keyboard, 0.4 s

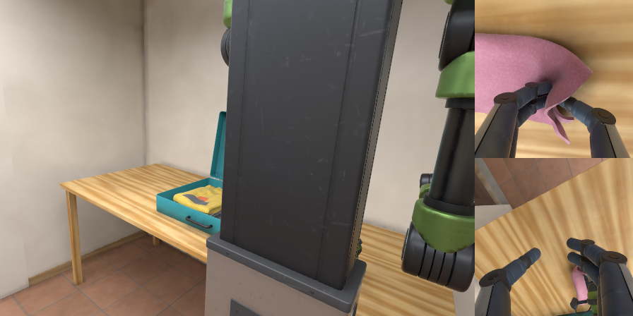R 641 429 771, 5 100 7, -81 8 -58, 38, tips 0 -28 146, 12 27 147, -12 27 147. L 427 614 884, -6 100 6, 73 9 -68, 1, tips 0 8 141, 12 -10 144, -12 -11 144. Base. Camera 636, 1 23 97, 100 -6 0

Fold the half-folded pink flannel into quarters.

R> x1 L> a18 r30 w16 x1
